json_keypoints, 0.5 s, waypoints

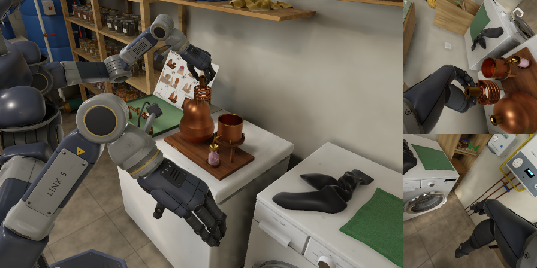R 312 -529 316, 5 1 -100, 71 -70 3, 96, tips 15 -12 123, 21 106 124, 4 106 125, -13 107 122, -28 104 102. L 639 36 340, 39 29 -87, -58 81 1, 21, tips 15 -28 124, 24 -64 125, 5 -64 125, -10 -43 56, -22 -42 51. Base. Camera 170 -837 712, 40 75 -53, 89 -46 2
{"right": {"points": [306.7, -529.2, 435.8, 270.8, -487.9, 314.2, 353.4, -569.3, 317.6], "thumb": [15.0, -12.0, 123.1], "index": [21.1, 105.6, 124.2], "middle": [4.0, 106.3, 125.3], "ring": [-12.5, 106.7, 121.6], "little": [-28.1, 104.4, 102.2]}, "left": {"points": [591.8, 2.0, 444.5, 626.8, 53.0, 339.7, 650.6, 19.6, 339.4], "thumb": [14.6, -28.0, 123.9], "index": [24.5, -64.5, 125.0], "middle": [5.3, -63.7, 125.2], "ring": [-10.1, -43.4, 55.6], "little": [-22.0, -42.0, 50.7]}, "base": [0.0, 0.0, 0.000]}

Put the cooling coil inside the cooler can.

{"right": {"points": [306.5, -529.2, 435.8, 270.7, -487.8, 314.3, 353.3, -569.2, 317.6]}, "left": {"points": [666.8, -89.5, 421.7, 706.3, -45.7, 316.4, 721.3, -67.1, 316.4], "thumb": [16.7, -57.0, 113.0], "index": [21.7, -49.9, 120.1], "middle": [5.6, -49.8, 119.0], "ring": [-10.2, -43.6, 55.3], "little": [-21.5, -41.6, 50.7]}, "base": [0.0, 0.1, 0.000]}
